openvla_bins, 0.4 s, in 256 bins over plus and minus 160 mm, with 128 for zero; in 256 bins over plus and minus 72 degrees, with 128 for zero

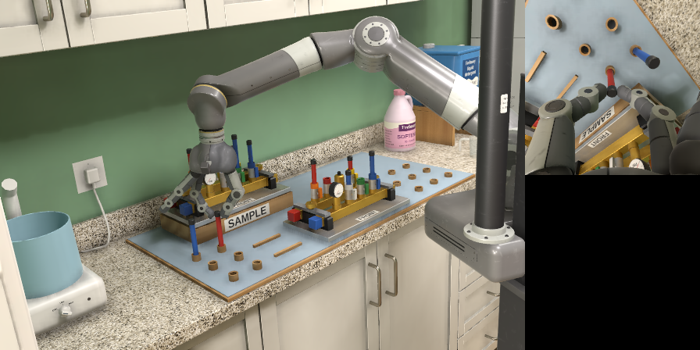R -112 85 1367, 4 95 32, -99 -2 17, 13, tips 0 -20 176, 30 125 157, 0 16 179, -30 125 157. Camera 1502, -9 -95 -31

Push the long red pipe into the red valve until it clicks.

128 123 127 128 128 128 0 128 139 122 128 121 134 128 109 118 128 121 134
